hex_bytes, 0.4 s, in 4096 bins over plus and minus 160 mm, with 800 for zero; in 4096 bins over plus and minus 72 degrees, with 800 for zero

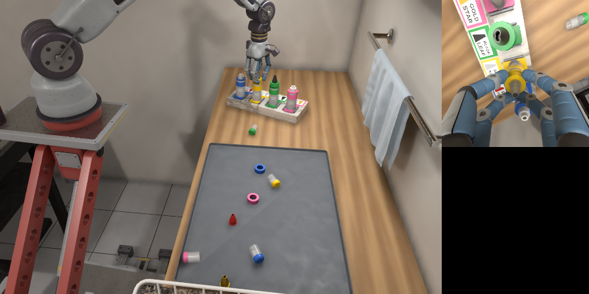R 130 606 1243, 0 100 0, -67 0 -74, 19, tips 19 -17 146, 18 18 147, -18 6 146, -18 -5 146. Base. Camera 739, -1 60 80, 100 1 0

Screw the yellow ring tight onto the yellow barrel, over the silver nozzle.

7FC8278048057F636CB9C7FB7A07FB80085D7FC8008DC807800725809800800800
